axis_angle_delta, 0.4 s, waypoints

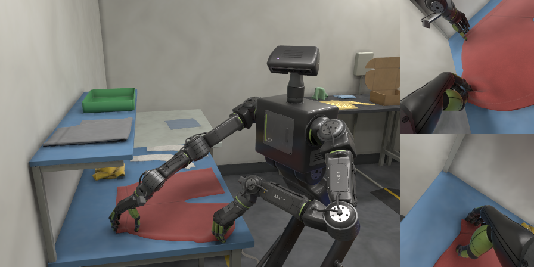R 689 -145 837, 3 -3 -100, 81 -59 4, 64, tips 16 8 124, 21 87 125, 4 87 126, -13 87 122, -28 89 109. L 406 83 836, 0 0 -100, -93 36 -1, 0, tips 14 -58 116, 26 -59 125, 3 -54 123, -12 -53 122, -28 -55 109. Base. Camera 1010 967 1574, -48 -82 -31, -86 51 -1

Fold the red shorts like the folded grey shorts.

right position: -0.4 0.3 -0.5; rotation: -0.90 -0.40 0.16 0.3; gripper: 6.6; thumb: 0.0 -0.3 0.1; index: 0.0 -0.1 0.0; middle: 0.0 0.0 0.0; ring: 0.0 0.0 0.0; little: 0.0 0.0 0.0
left position: 0.0 0.0 -0.1; rotation: 0.66 0.75 0.07 0.1; thumb: 0.6 -1.9 -1.4; index: -0.7 2.3 -1.1; middle: 0.1 0.7 -0.4; ring: 0.0 0.0 0.0; little: 0.0 0.0 0.0
base: 0.0 0.0 0.0
